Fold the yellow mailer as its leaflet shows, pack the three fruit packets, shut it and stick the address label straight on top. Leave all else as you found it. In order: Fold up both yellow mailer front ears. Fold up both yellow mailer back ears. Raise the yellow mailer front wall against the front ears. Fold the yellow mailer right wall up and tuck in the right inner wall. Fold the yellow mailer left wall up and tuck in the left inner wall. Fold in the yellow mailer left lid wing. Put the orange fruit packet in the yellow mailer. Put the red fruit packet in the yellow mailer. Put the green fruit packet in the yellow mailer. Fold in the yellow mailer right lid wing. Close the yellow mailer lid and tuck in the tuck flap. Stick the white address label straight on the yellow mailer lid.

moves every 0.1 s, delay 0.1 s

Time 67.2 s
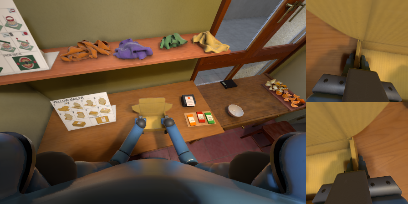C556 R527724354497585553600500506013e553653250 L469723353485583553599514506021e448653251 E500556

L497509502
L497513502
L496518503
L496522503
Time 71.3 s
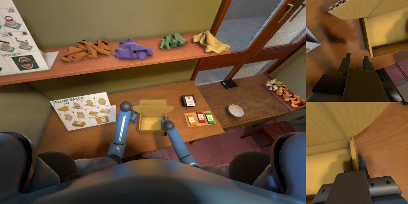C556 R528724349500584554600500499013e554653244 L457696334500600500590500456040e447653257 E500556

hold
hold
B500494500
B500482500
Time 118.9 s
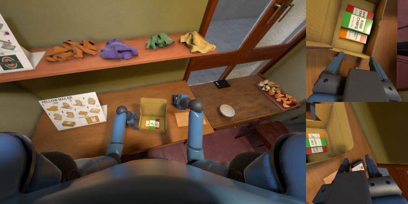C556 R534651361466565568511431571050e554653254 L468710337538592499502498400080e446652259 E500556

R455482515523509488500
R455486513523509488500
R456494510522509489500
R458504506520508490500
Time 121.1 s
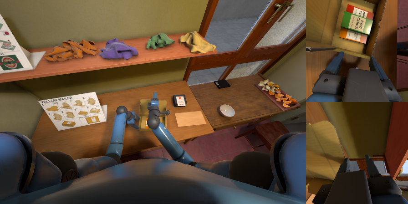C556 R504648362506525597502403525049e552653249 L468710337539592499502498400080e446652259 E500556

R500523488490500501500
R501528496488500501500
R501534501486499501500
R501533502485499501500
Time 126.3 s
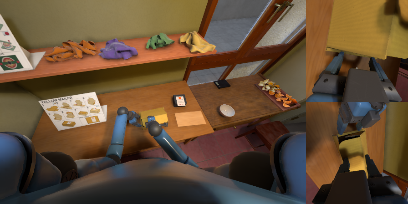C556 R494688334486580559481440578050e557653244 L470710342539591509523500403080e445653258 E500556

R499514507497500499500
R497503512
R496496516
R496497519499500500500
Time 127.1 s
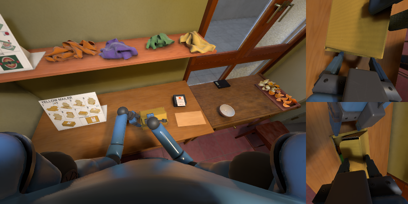C556 R492693342488584553481446582050e551653250 L470710342540591509523500403080e446653258 E500556

R499519504493500499500
R499514503495500499500
hold
hold
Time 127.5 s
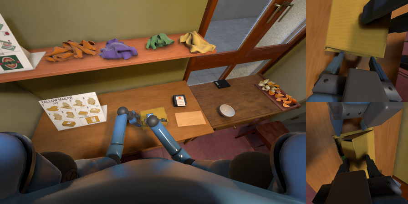C555 R492698342489588546480453586050e548653254 L470710342539591509523500403080e445653258 E500556

hold
R499509501494499498504
R499516497488499497500
R499517495485500497500
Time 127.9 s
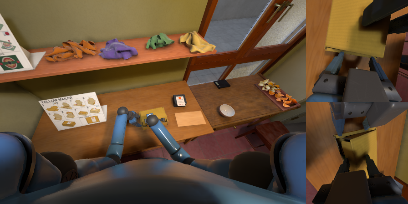C555 R492701342490591541479458588051e547653255 L470710343539591509523500403080e445653258 E500556

R500516495483500496500
R500515496481500495500 L499513500
R500514498481500495500 L499511500
R500515500483500496500 L499510500
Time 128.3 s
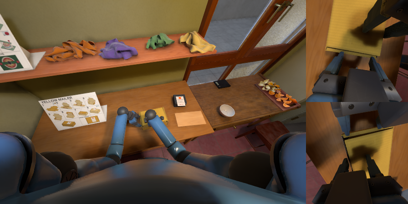C556 R493707338496599516477483596054e542651263 L470710342539592509523500403080e446653258 E500556

R500516500486500497500
R500511500
R500508500497500499500 L500510500
hold
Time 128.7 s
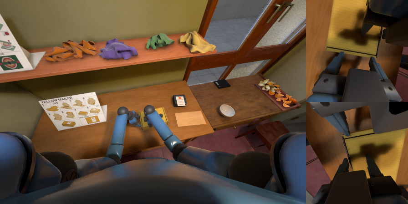C556 R493710338500600502477498597054e537649271 L470710342538592509523500403080e446653258 E500556

hold
R502498501498500500490 L497492500502499505460
R507488502499500500500 L493476502505497508460
R522484508506501501500 L483471507508497509460
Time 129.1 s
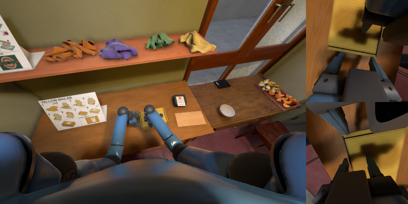C556 R494708337500600501477499597054e538648270 L469707341535593511524503403080e446653255 E500556

R539487513513502502500 L471477508508497508500
R546489514516503502500 L464485508507497507460
R546490515517503502500 L464492509507498507460
R546491517517503502500 L477498507504499504460
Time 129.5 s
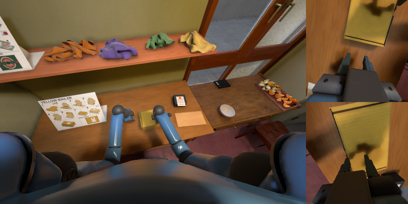C556 R510703343497598519481480596044e545652262 L456698345523594523527517405040e445653252 E500556

R545492518517503502500 L492501503501499502500
R545492518517503501500
R545492518516503501500 L501500500
R545496520517503502500
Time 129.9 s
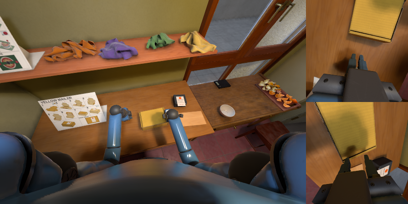C556 R530699350495590543485457589044e553653249 L452698346520595526528520406004e445653251 E500556

R544500523517503502500
R541506526517503502500
R538510529517503502500
R537513530517503502500
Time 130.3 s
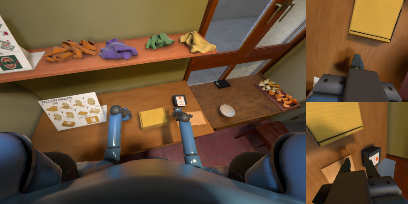C556 R549700362494576565491435576044e554653244 L452698346520595526528520406000e445653252 E500556

R537513531517503502500
R537513531517503502500
R535511528515503502500
R523507517509503501500
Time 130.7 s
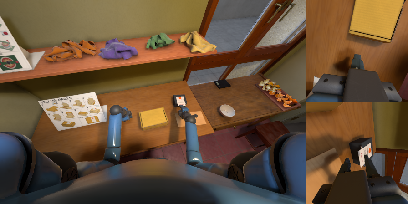C556 R565706375495558582496418558044e554653249 L452698346520595526528520406000e445653252 E500556

hold
R500500500501500500500
hold
hold
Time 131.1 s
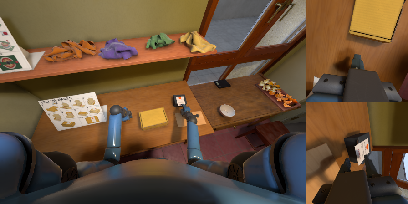C556 R569706377496553585498415553044e555653252 L452698346520595526528520406000e445653252 E500556

R499500509
R498500518
R498499521
R498499519
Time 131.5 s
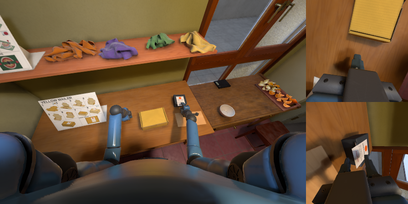C556 R568707382496553585498415553044e556653256 L452698346520595526528520406000e445653252 E500556

R498499511
R499499503
hold
hold
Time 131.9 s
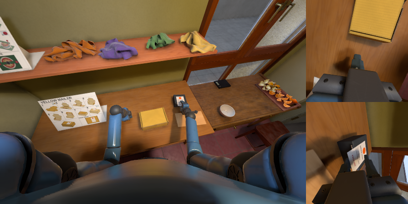C556 R568706386496553585498415553044e556652261 L452698346520595526528520406000e445653251 E500556

hold
hold
R500500500500499500460
R500500500500499500460
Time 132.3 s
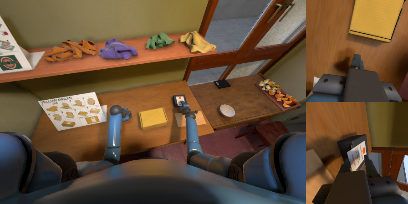C556 R568706386496553585498415553044e556652261 L452698346520595526528520406000e445653252 E500556

R500500500500500500460
R500498501501500500464
hold
hold
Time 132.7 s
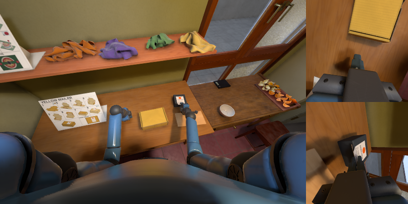C556 R568706387495552585497415552001e556652262 L452698346520595526528520406000e445653253 E500556

hold
hold
hold
hold
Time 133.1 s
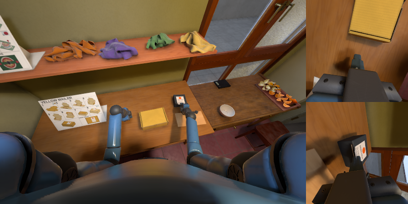C556 R568706386495553585498415553000e556652261 L452698346520595526528520406000e445653252 E500556

hold
R499481497
R496462490
R483465480502498500500
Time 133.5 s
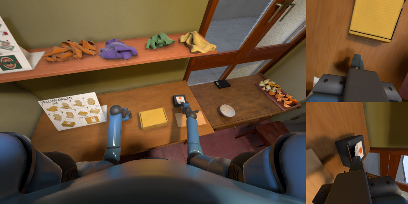C556 R568700385495553585498415553000e556652259 L452698346520595526528520406000e445653251 E500556

R470473476506497501500
R461484476507497501500
R456494478507497501500
R454499479506496501500
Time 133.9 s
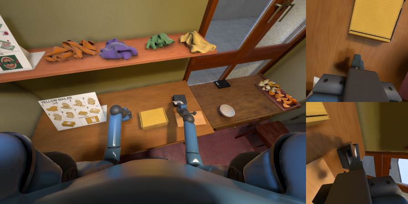C556 R554690376492546588496411546000e554653247 L452698346520595526528520406000e445653252 E500556

R455499480506496501500
R457499480506496501500
R458499480506496501500
R461498481506497501500
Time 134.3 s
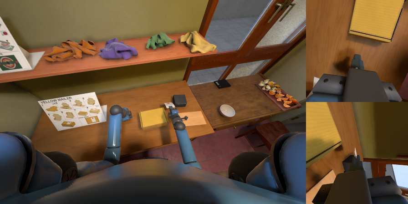C556 R535690366486538592495407538000e555653235 L452698346520595526528520406000e445653251 E500556

R466498484505498501500
R468499485504497501500
R468500485504497501500
R466500485505497501500
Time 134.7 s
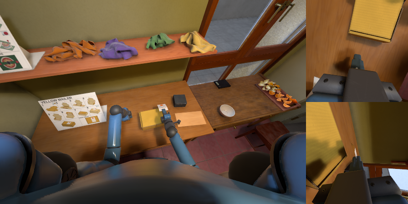C556 R519689359482531593495405530000e559652232 L452698346520595526528520406000e445653252 E500556

R466501483505497501500
R465506480506497501500
R469515477506497501500
R483528478
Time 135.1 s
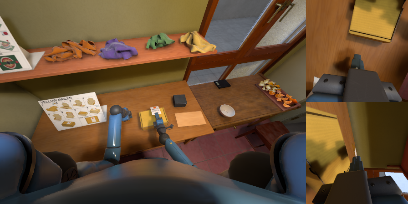C556 R504692350478523595494403522000e562652234 L452698346520595526528520406000e445653252 E500556

R496536481501499501500
R501530487
R502519492
R502509496
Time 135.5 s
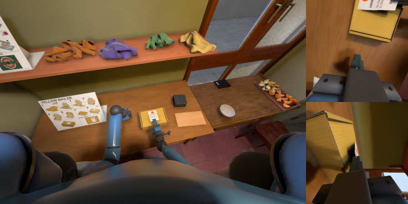C556 R502705343476521595495402520000e562652236 L452698346520595526528520406000e445653252 E500556

hold
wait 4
R500499500
hold
hold
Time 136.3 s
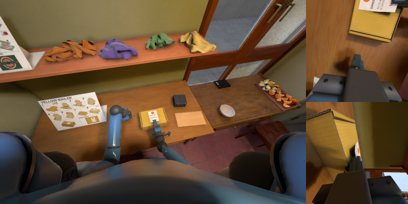C556 R502706342476521595495402520000e562652236 L452698346520595526528520406000e445653252 E500556

R499500498 L519500507498501500500
R498500497 L538501514495501500500
L546501517494501501500
L546501517494501501500
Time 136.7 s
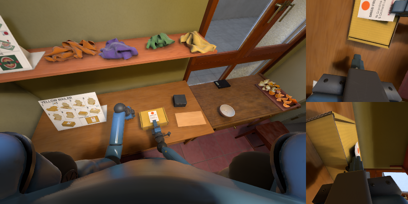C556 R502706342477521595495402520000e563652237 L460698349520595522527517405000e446653257 E500556

L545501516494501501500
L544501515495501501500
L544502515495501501500
L544505515495501500500
